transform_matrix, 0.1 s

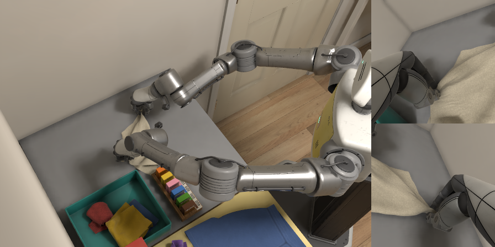R 792 16 14, -2 0 -100, 98 18 -2, 0, tips 18 44 132, 18 60 133, 7 47 76, -11 44 67. L 782 223 15, -1 0 -100, -100 -6 0, 0, tips 17 -42 132, 18 -59 133, 7 -47 78, -11 -44 68. Base. Camera 452 919 1504, 9 -52 -85, -96 -26 6
right matrix: -0.177 0.984 -0.018 0.792 0.984 0.177 0.000 0.016 0.003 -0.018 -1.000 0.014; gripper: 0.000; thumb: 0.018 0.044 0.132; index: 0.018 0.060 0.133; middle: 0.007 0.047 0.076; ring: -0.011 0.044 0.067
left matrix: 0.060 -0.998 -0.005 0.782 -0.998 -0.060 0.004 0.223 -0.004 0.005 -1.000 0.015; gripper: 0.000; thumb: 0.017 -0.042 0.132; index: 0.018 -0.059 0.133; middle: 0.007 -0.047 0.078; ring: -0.011 -0.044 0.068
base: 0.000 0.000 0.000

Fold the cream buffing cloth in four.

right matrix: -0.177 0.984 -0.022 0.790 0.984 0.177 -0.001 0.016 0.003 -0.022 -1.000 0.011; thumb: 0.018 0.055 0.127; index: 0.019 0.049 0.129; middle: 0.007 0.047 0.073; ring: -0.011 0.044 0.065
left matrix: 0.060 -0.998 -0.008 0.780 -0.998 -0.060 0.005 0.223 -0.006 0.007 -1.000 0.012; thumb: 0.018 -0.054 0.128; index: 0.020 -0.048 0.128; middle: 0.007 -0.047 0.075; ring: -0.011 -0.044 0.066
